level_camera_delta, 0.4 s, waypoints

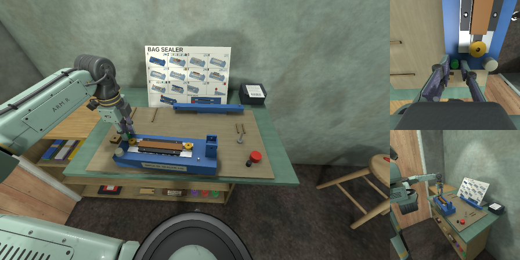R -259 424 384, 0 100 0, -11 0 -99, 24. Base. Camera 519, 0 73 69, 100 0 0

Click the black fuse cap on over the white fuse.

R529465495500491500508 B500500500
